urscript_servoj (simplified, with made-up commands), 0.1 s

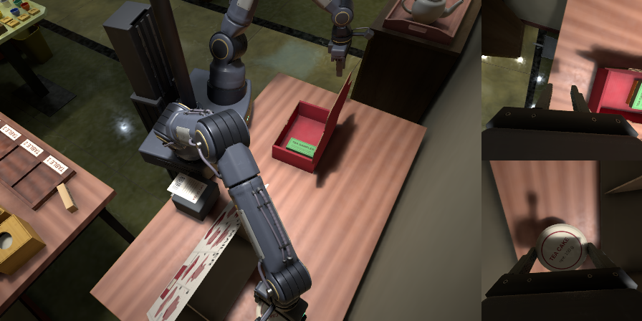R joints 14 45 -36 67 2 57 67, 488 -552 101, -3 -14 -99, -97 26 0, 99. L joints -8 21 -24 104 -12 43 -10, 464 318 162, 17 -1 -99, -5 -100 0, 36. Torso joints 498. Base. Camera 499 -670 955, -25 50 -83, 93 36 -7
right: servoj([0.2387, 0.7839, -0.6355, 1.1762, 0.0362, 0.9994, 1.1655])
right: rq_move(25)
left: servoj([-0.1440, 0.3584, -0.4221, 1.8210, -0.2064, 0.7459, -0.1782])
left: rq_move(171)
set_torso([0.498])
set_base([0.000, 0.000, 0.0000])

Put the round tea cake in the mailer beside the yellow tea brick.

right: servoj([0.0927, 0.7178, -0.6349, 1.3106, -0.0240, 0.9603, 1.1563])
right: rq_move(32)
set_base([0.000, 0.000, -0.0001])
